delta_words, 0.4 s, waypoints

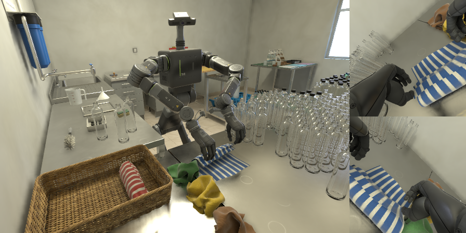R 135 518 757, 5 100 -1, 71 -4 -71, 17, tips 15 31 125, 21 62 125, 4 63 125, -13 63 122, -27 65 110. L 297 518 886, 1 100 -2, -53 2 85, 19, tips 15 -30 124, 21 -64 125, 4 -64 125, -13 -64 122, -28 -66 110. Base. Camera 604, -2 38 93, 100 4 0

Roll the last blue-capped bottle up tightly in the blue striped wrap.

R right 6 up 26 near 10 tipaway 0 open 14t500493500i500508500m500506500r500508500l500508500 L right 6 up 27 near 9 open 11t500506500i500494500m500494500r500494500l500494500 B500500500
